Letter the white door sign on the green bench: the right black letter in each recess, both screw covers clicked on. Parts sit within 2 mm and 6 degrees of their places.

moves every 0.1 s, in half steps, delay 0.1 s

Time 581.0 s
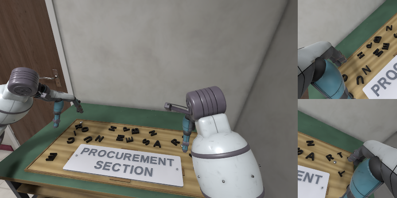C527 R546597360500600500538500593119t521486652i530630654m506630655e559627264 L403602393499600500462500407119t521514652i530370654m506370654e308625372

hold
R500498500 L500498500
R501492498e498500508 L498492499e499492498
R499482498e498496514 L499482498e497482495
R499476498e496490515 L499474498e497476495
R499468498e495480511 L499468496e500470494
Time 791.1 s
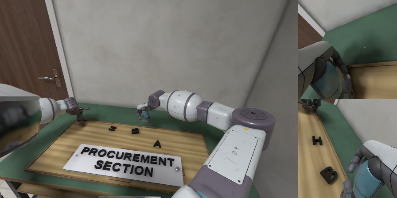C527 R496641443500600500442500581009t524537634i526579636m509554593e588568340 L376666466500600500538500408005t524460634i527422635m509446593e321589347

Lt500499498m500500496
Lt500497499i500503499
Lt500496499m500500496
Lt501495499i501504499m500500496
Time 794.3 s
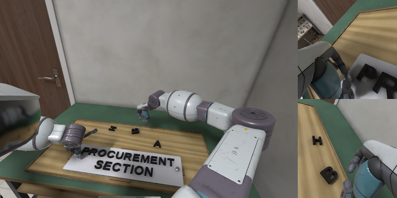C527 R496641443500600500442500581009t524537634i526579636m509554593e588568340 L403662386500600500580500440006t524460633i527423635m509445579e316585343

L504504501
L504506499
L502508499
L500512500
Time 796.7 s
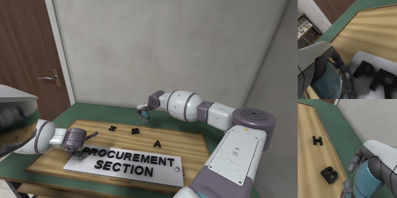C527 R496641443500600500442500581009t524537634i526579636m509554593e588568340 L403666387500600502580501440006t524460632i527424633m509444578e317589343

L501530498t502485495i502514496e503506503
L501532498
L501536498
L501538498
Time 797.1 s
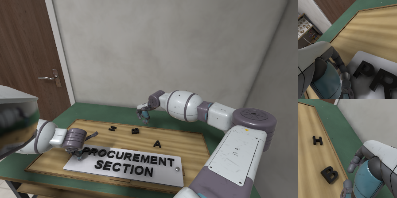C527 R496641443500600500442500581009t524537634i526579636m509554593e588568340 L403666387500600502580501440006t523460631i527424633m509444578e317588344

L501540498
L501542498
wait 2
L501526498
L501512498
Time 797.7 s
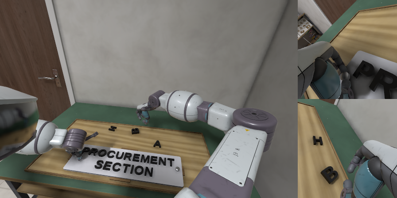C527 R496641443500600500442500581009t524537634i526579636m509554593e588568340 L403667386500600502580501440005t523460631i527423633m509444578e317588344

L501502498
L501494498
L501494498
Li503515493
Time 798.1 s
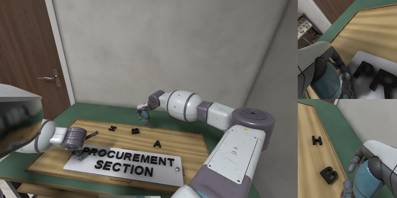C527 R496641444500600500442500581009t524537634i526579636m509554593e588568339 L404665386500600500580500440006t523460632i526423635m509444578e316588344

hold
hold
hold
hold
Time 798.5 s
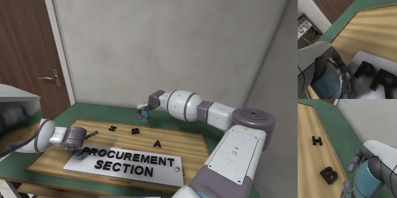C527 R496641444500600500442500581009t524537634i526579636m509554593e588568339 L403665386500600500580500440006t523460632i527423635m509444578e316588343

L500502500
L500504500
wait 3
L500500500
L500498500
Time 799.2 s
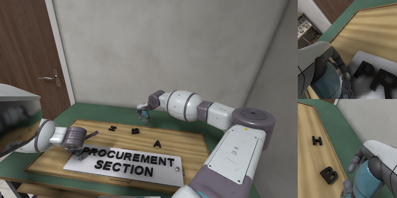C527 R496641444500600500442500581009t524537634i526579636m509554593e588568339 L403665386500600500580500440005t523460632i527423635m509444578e316588343

Le499492502
hold
hold
hold
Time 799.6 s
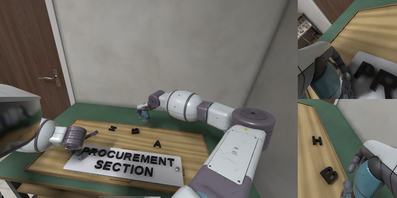C527 R496641444500600500442500581009t524537634i526579636m509554593e588568340 L403665386500600500580500440005t523460632i527423635m509444578e316587344

L500500500
hold
hold
L500500500
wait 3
L500500500
L500498500
hold
hold
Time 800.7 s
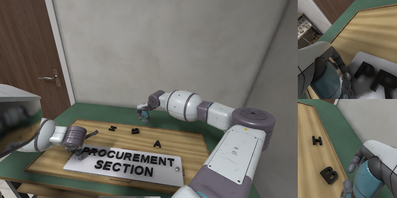C527 R496641443500600500442500581009t524537634i526579636m509554593e588568340 L404665386500600500580500440005t523460632i527423635m509444578e316587344

hold
L500494500
L500490500
L500492500
Lt503486495i502516492
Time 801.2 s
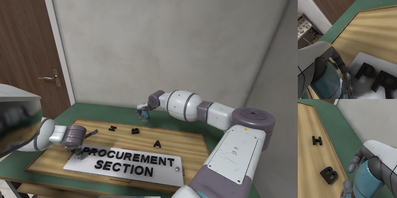C527 R496641444500600500442500581009t524537634i526579636m509554593e588568340 L403663386500600500580500440005t523460632i527423635m509444578e316586344

hold
L500500500
hold
hold
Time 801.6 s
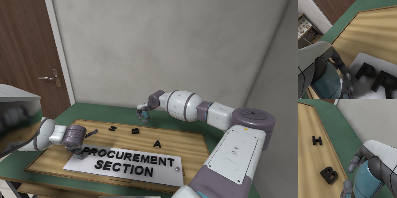C527 R496641444500600500442500581009t524537634i526579636m509554593e588568340 L403663386500600500580500440006t523461633i526424635m509444578e316586344

L500498500
hold
hold
hold
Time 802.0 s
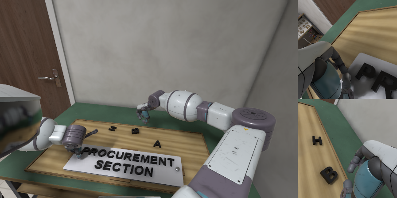C527 R496641443500600500442500581009t524537634i526579636m509554593e588568340 L403663386500600500580500440006t523461633i526424635m509444578e316586344

hold
hold
L499502502
L499504502
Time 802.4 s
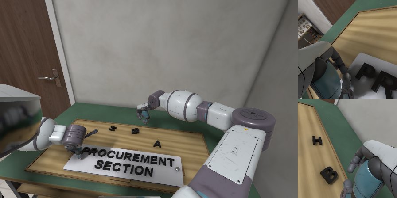C527 R496641443500600500442500581009t524537634i526579636m509554593e588568340 L403663386500600500580500440006t523461633i526424635m509444578e316586344

L500508500
L502510501
L500508500
hold
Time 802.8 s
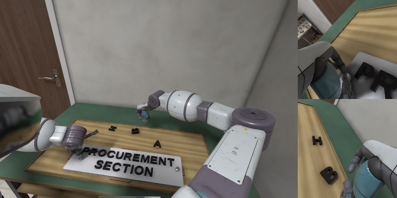C527 R496641443500600500442500581009t524537634i526579636m509554593e588568340 L404665387500600500580500440006t523461633i526424635m509444578e316587344

hold
hold
L502502499
L504506499
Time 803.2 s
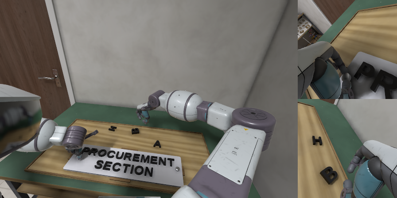C527 R496641443500600500442500581009t524537634i526579636m509554593e588568340 L404665386500600500580500440006t523461633i526424635m509444578e316587344

L504504501
L501502502
L498502501
L498502501
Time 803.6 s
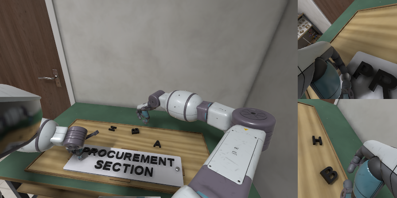C527 R496641443500600500442500581009t524537634i526579636m509554593e588568340 L404665387500600500580500440006t523461633i526424635m509444578e317588344

L496500501
hold
L496502499
hold
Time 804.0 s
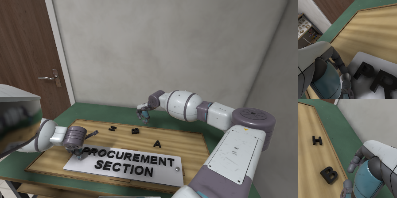C527 R496641443500600500442500581009t524537634i526579636m509554593e588568340 L403665387500600500580500440006t523461633i526424635m509444578e316588344

L499500498
L501500496
hold
L502500499
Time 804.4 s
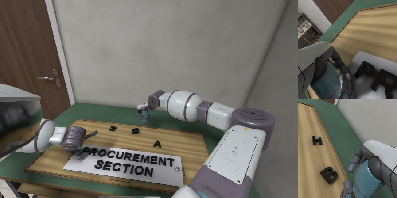C527 R496641443500600500442500581009t524537634i526579636m509554593e588568340 L403665386500600500580500440006t523461633i526424635m509444578e316588343

L504500499
L504500501
hold
L499500502
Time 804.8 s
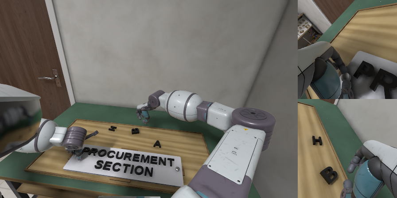C527 R496641443500600500442500581009t524537634i526579636m509554593e588568340 L404665386500600500580500440006t523461633i526424635m509444578e317588344

L499500502
hold
hold
hold
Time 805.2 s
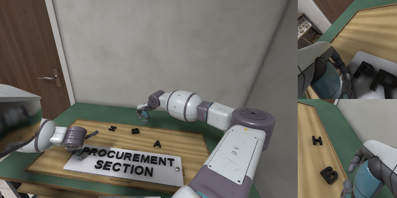C527 R496641443500600500442500581009t524537634i526579636m509554593e588568340 L404665387500600500580500440006t523461633i526424635m509444578e316588344

L500504500t503486494i503514492
L500508500
L500512500t503487495i503513493e502500501
L502512501e501500502
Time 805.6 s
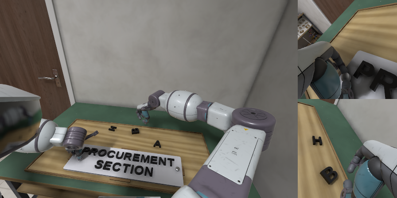C527 R496641443500600500442500581009t524537634i526579636m509554593e588568340 L403666387500600500580500440006t523461633i527424634m509444578e317588344

L502516499t503488496i502512494e501502502
L501520498
L501522498t502488495i501511496
L501526498
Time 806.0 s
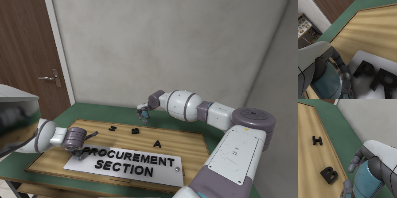C527 R496641443500600500442500581009t524537634i526579636m509554593e588568340 L404666387500600501580500440006t523460632i527424633m509444578e317587344

L501530498
L501534498
Lt503488497
hold
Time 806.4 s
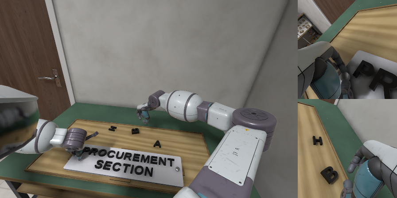C527 R496641443500600500442500581009t524537634i526579636m509554593e588568340 L404667387500600502580501440006t522460631i527423632m509444578e317588344

hold
hold
L499534498t503487496i501513497
L499536498t503486496i502514497
L499538498t504485496
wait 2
L501526498
L501514498
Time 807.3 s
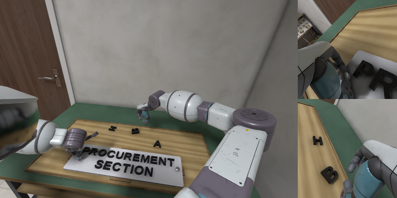C527 R496641443500600500442500581009t524537634i526579636m509554593e588568340 L404667387500600502580501440006t522460631i527423632m509444578e317588344

L501504498
L499498498
L501498498
Li502515493
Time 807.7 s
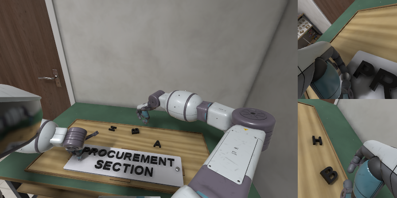C527 R496641444500600500442500581009t524537634i526579636m509554593e588568340 L404666387500600501580500440006t523460633i527423635m509444578e317588344

hold
L500502500500500500500
hold
hold
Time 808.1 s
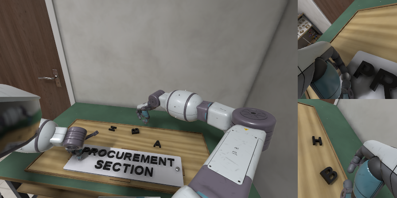C527 R496641443500600500442500581009t524537634i526579636m509554593e588568339 L404666387500600500580500440006t523460633i526423635m509444578e317588344

L500500500
hold
L500498500
hold
hold
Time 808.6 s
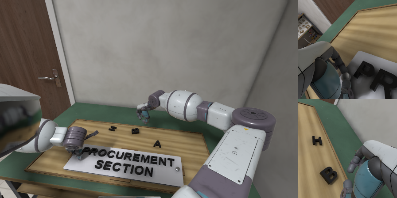C527 R496641443500600500442500581009t524537634i526579636m509554593e588568339 L404665387500600500580500440006t523460633i526423635m509444578e317588344

hold
hold
hold
L501504498
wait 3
L500500500
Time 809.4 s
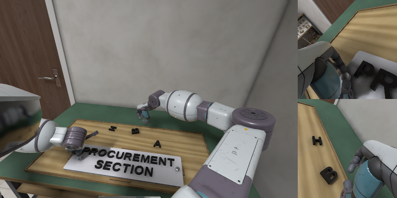C527 R496641443500600500442500581009t524537634i526579636m509554593e588568340 L404665387500600500580500440006t523460633i526423635m509444578e317588344

L500498500
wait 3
L500500500
L500498500
hold
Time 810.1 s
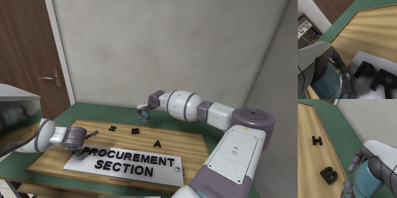C527 R496641443500600500442500581009t524537634i526579636m509554593e588568340 L404665387500600500580500440006t523460633i526423635m509444578e316588344

Lt502485494
hold
hold
L500494500e499490502
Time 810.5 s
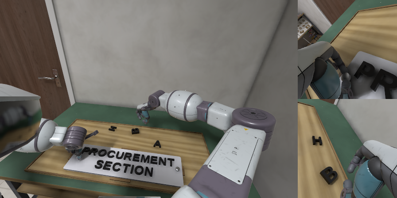C527 R496641443500600500442500581009t524537634i526579636m509554593e588568340 L404665387500600500580500440006t522460633i526423635m509445578e316588344

L500490500
L500492500
hold
hold
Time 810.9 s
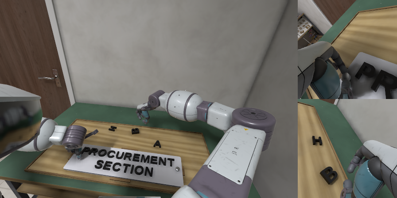C527 R496641443500600500442500581009t524537634i526579636m509554593e588568340 L404663386500600500580500440006t522460633i526423635m509444578e316586344

L499500502
L501500504
L501498504
hold
L500504500
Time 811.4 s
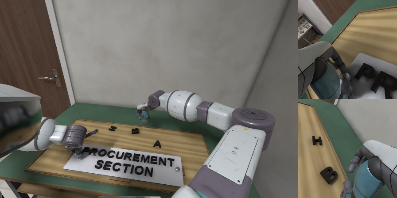C527 R496641444500600500442500581009t524537634i526579636m509554593e588568340 L404663387500600500580500440006t522460633i526423635m509444578e317586344

L500510500
L500510500
hold
hold
